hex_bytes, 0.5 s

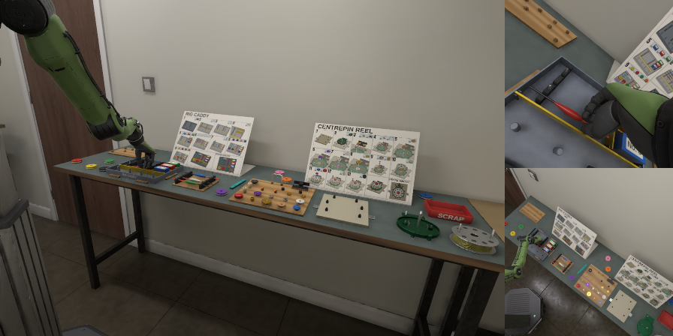R -506 430 1221, -4 99 -16, 38 16 91, 9, tips 15 36 124, 24 59 125, 7 60 125, -10 40 61. Base. Camera 455, 1 32 95, 100 -3 0

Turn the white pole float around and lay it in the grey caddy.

7627EC5997637AE814DC28007F07FB7FF8227FF8008227FF80080881E800800800
